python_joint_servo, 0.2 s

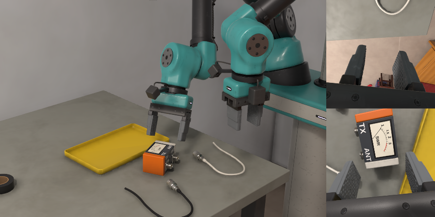R joints -18 52 102 -67 16 52, 722 -2 73, 39 18 -90, 43 -90 1, 72. L joints -11 40 94 -25 53 -76, 668 198 160, 0 0 -100, -97 24 0, 44. Camera 1566 897 659, -63 -68 -39, -74 68 1
right.servo_j([-0.315, 0.904, 1.778, -1.162, 0.283, 0.899])
right.gripper.move(0.072)
left.servo_j([-0.189, 0.695, 1.642, -0.440, 0.917, -1.330])
left.gripper.move(0.044)

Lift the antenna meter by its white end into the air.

right.servo_j([-0.296, 0.943, 1.760, -1.237, 0.264, 0.955])
